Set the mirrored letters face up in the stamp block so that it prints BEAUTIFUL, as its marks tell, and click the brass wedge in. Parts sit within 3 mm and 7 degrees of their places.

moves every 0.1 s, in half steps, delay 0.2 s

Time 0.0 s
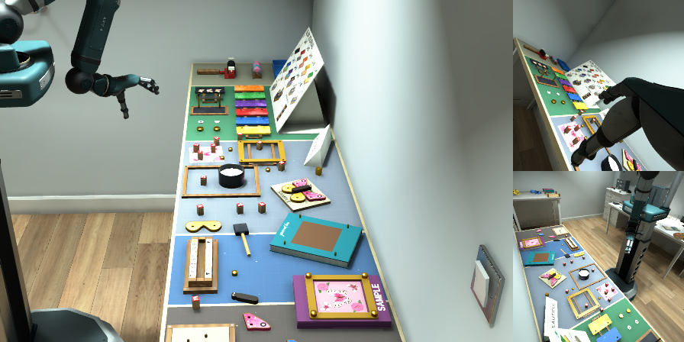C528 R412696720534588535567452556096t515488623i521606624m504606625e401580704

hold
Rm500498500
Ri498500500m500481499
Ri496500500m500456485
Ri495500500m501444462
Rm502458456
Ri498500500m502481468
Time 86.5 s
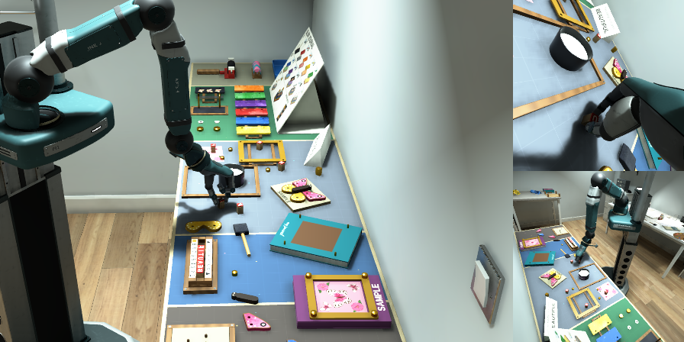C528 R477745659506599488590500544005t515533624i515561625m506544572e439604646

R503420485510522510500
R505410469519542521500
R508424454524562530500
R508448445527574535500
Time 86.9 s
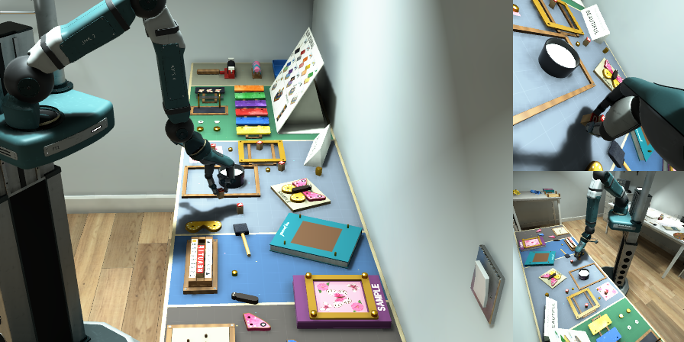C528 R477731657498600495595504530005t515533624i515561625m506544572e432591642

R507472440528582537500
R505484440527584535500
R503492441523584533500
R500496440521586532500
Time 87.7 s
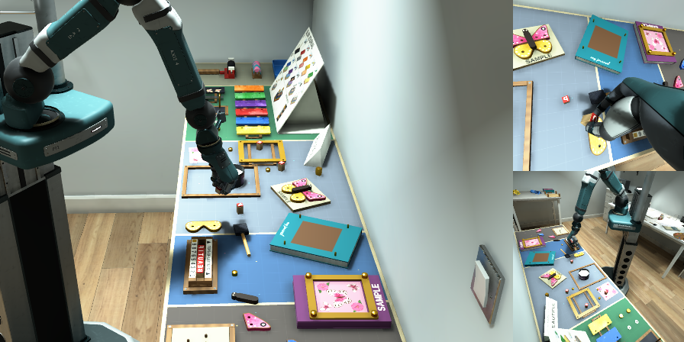C528 R477723636479585548558550436005t515533624i515561625m506544572e429584626

R487502445506588531500
R486500448502588531500
R487498450499588531500
R487498452495588531500
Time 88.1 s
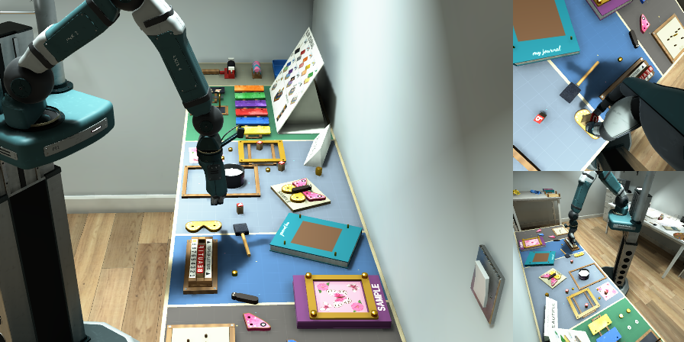C528 R475723626497580560499560420005t515533624i515561625m506544572e430586620

R484500456491586533500
R482500457488586535500
R483500459483586535500
R483502459480584537500
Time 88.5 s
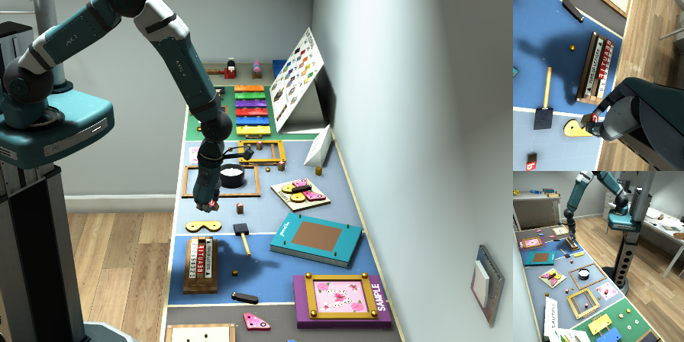C528 R472722615514584552441549436005t515533624i515561625m506544572e432589615

R484506461475582537500
R484512461472580539500
R485524462469576538500
R486538467468568537500
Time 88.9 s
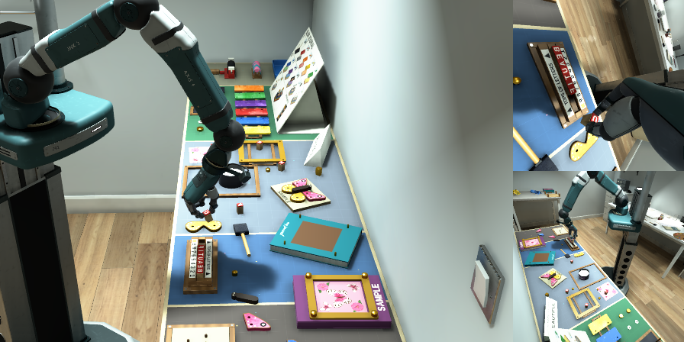C528 R469724606515595528405521477005t515533624i515561625m506544572e436596611

R490550478477544525500
R495554491488520511500
R497536499
R498514501498502501500
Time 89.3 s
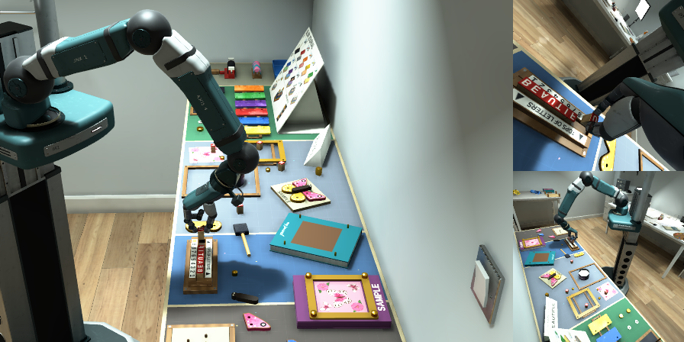C528 R466733600503600509400502509005t515533624i515561625m506544572e442609608

hold
hold
R503506498
R506510494
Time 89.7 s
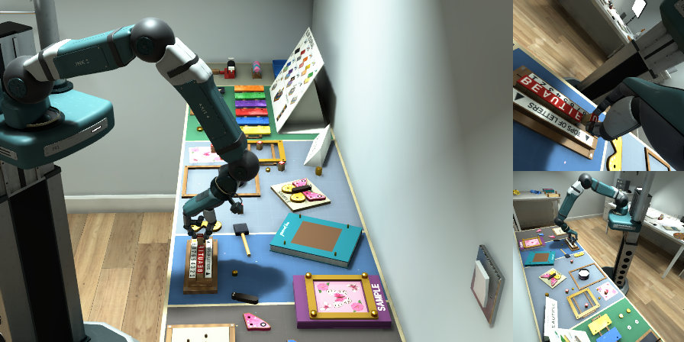C528 R466735600502600509400501510005t515533624i515561625m506544572e443610608

R504514495
R501514497
R501512497500500500500
R501510495
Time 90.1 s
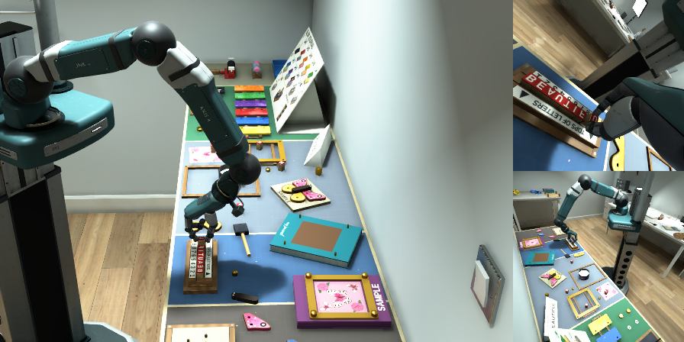C528 R467737599502600509400501510005t515533624i515561625m506544572e444612607

R500508493
R499506494500502500500
R500504496
hold
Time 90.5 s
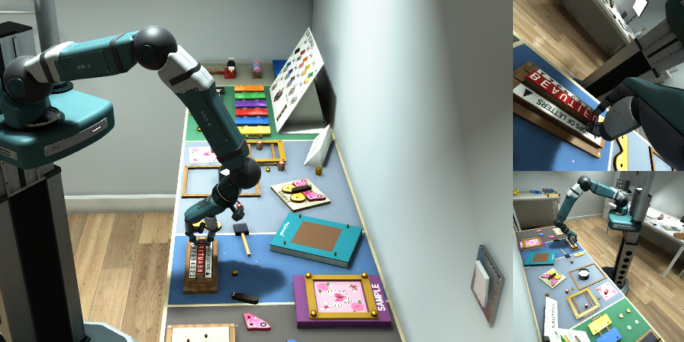C528 R467739598502600509401501510005t515533624i515561625m506544572e444614606

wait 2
Rt501501500i500499500
R500502500t501500500i500500501
Rt500498500i500502500
Rt500495500i500504500
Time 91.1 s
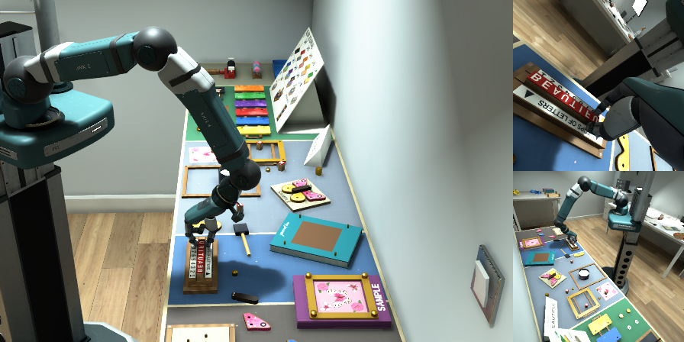C528 R467740598502600509401501511005t514533624i515562625m506544572e444615606

Rt500489500i500511499m500500501
R500492500i500509500
R500472500502498499500m500500502
R503452505502494496500
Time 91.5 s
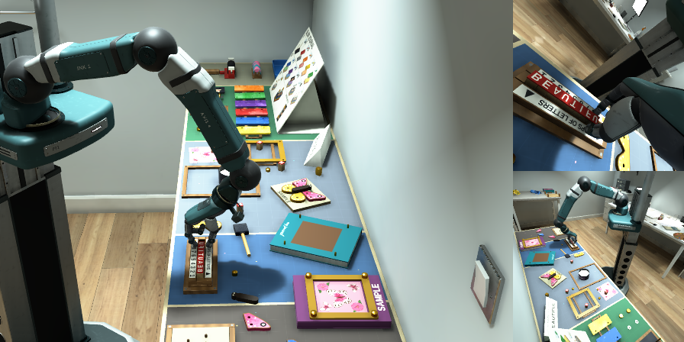C528 R467740598502600509401501511016t515526624i515569625m506544573e444615606

R516440523512474489500
R533440546522450478500
R544458565529432470500
R546480573529424467500
